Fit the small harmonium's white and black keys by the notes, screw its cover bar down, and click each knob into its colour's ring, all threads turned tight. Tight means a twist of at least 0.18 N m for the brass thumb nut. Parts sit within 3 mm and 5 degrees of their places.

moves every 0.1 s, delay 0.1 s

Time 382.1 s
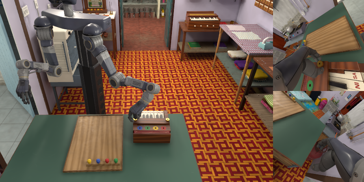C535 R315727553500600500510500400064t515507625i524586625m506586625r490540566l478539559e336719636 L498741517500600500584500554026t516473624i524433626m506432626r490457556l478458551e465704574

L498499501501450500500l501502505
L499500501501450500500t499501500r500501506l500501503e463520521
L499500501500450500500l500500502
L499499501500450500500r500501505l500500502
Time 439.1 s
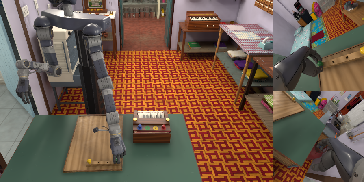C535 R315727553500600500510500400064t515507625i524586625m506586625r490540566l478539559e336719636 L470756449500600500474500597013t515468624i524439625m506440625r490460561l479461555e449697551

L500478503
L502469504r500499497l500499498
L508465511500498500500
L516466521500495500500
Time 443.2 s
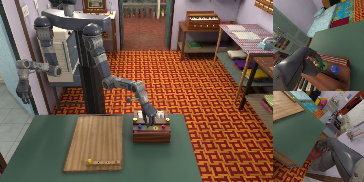C535 R315727553500600500510500400064t515507625i524586625m506586625r490540566l478539559e336719636 L517739503499600498433501574013t515468624i523439625m506440625r490457556l478458551e453712580

L499502501
L500502502
L500502502
L499501501
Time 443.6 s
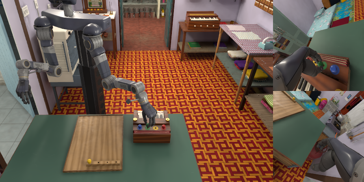C535 R315727553500600500510500400064t515507625i524586625m506586625r490540566l478539559e336719636 L517740503499600498433501574013t515468624i523439625m506440625r490457556l478458551e452713580

L499500501
hold
hold
L500502501t501483494i499509497m499509496
L499505501t501480493i499510496m499510495
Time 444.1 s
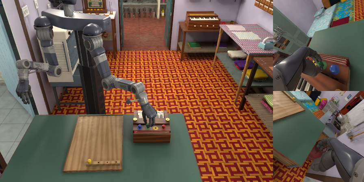C535 R315727553500600500510500400064t515507625i524586625m506586625r490540566l478539559e336719636 L517741503499600498433501574013t515468624i523439625m506440625r490457556l478458551e452713580

L499506502
L499505502
L500505501t501480493
L500508501t502477491i498511496m500511495
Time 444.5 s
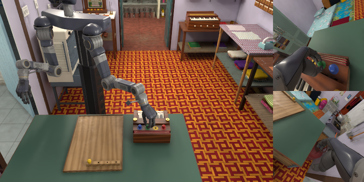C535 R315727553500600500510500400064t515507625i524586625m506586625r490540566l478539559e336719636 L517743503500600497433502574012t515468624i524440625m506441625r490457556l478458551e452713581

L500511502t502474490i497512496m500512495
L499513502t502471488i497513495m500513494
L499516501
L499519501t503471487m499514493
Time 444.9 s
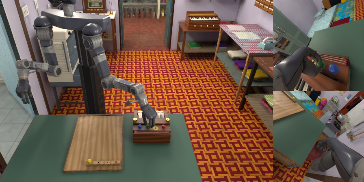C535 R315728553500600500510500400064t515507625i524586625m506586625r490540566l478539559e336719636 L517743502501600496433503574012t515468624i524440625m506441625r490457556l478458551e451713581

L499521502t503471488m499514494
L499523502
L500523501
hold
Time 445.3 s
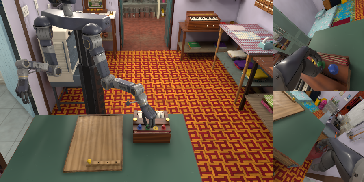C535 R314727554500600500510500400064t515507625i524586625m506586625r490540566l478539559e336719636 L517744503501600496433504574012t515468624i524441624m507442624r490457556l478458551e451713581

hold
L499516502
L499510502e501500504
L499504501
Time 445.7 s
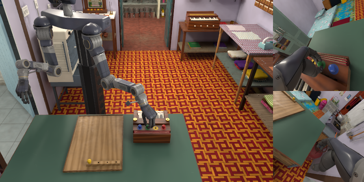C535 R315728554500600500510500400064t515507625i524586625m506586625r490540566l478539559e336719636 L517744502501600496433503574012t515468624i524441624m507442624r490457556l478458551e451713581

L499499502
L499496502
L499495501
L499495501t502478492i498510497m499511495
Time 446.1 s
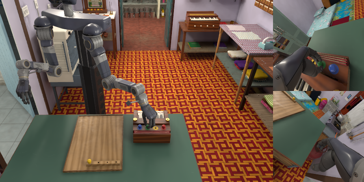C535 R315727553500600500510500400064t515507625i524586625m506586625r490540566l478539559e336719636 L517743503499600498433501575012t515468624i524440625m507441625r490457556l478458551e452713581

Lt502476491
Lt503473490i498512496m499513494
Lt503470488i497514495m499514493
Lt502477492i498510496m499511495
Lt501492498i499504499m500504499
L499498501t500501500i500499500m500499500
Lt500502500i500498500m500498500
L499498502t500503499i500496499m500497499
